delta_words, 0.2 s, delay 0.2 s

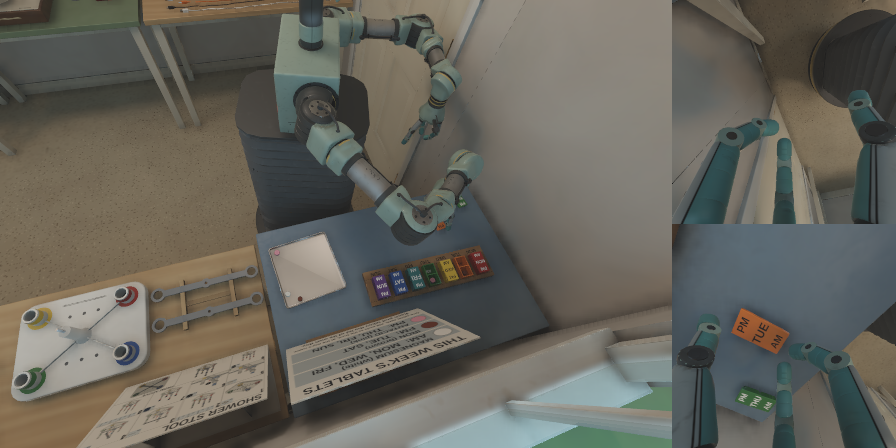R 424 911 563, -1 100 0, -40 0 92, 61, tips 0 -85 146, 13 7 146, -13 8 146. L 399 861 860, 0 100 0, -88 0 -47, 61, tips 0 85 146, 13 -8 146, -14 -7 146. Base. Camera 959, 7 88 47, 100 -7 0

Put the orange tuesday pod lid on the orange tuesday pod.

R down 8 away 1 tipaway 0t500501500i500501500m500500501 L right 0t500500500i500500500m500500500 B500500500
